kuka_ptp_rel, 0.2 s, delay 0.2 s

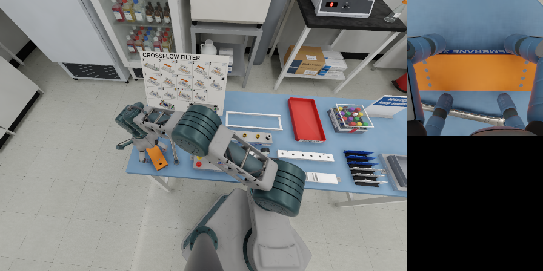R joints -44 -63 58 64 0 58 75, 36 596 30, 0 0 -100, 85 52 0, 100, tips 0 -60 157, 60 0 157, 0 59 157, -59 0 157. Torso joints 592. Base. Head 43 62. Camera -13 207 745, 34 32 -89, 69 -73 0

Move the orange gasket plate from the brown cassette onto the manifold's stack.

PTP_REL {A1 0.06, A2 0.02, A3 -0.04, A4 0.05, A5 -0.02, A6 0.01, A7 -0.06}
GRIP(99.9)
